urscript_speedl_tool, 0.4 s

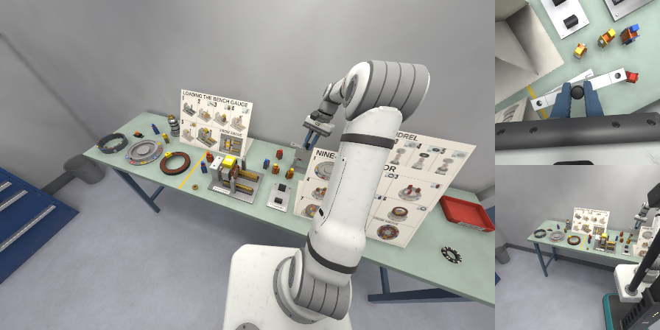R 273 506 550, -25 94 -24, -71 -1 70, 17. Base. Head 4 49. Camera 684, 0 76 65, 100 0 0

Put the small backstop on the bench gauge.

speedl(in_tool([0.162, 0.178, 0.025, -0.39, -0.01, 1.09]), a=5)
rq_move(255)
set_base([0.000, 0.000, 0.000])
set_head([0.00, 0.00])
